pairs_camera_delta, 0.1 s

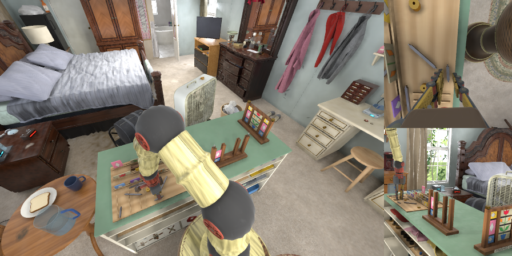R -201 399 870, 0 72 69, 48 61 -63, 24. Base. Camera 949, 0 -72 -69

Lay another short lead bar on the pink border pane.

position x=-1 y=+11 z=+9 rotation rx=-0.5 ry=-0.7 rz=+0.0 | base forward=+0 left=+0 turn_left=+0.0
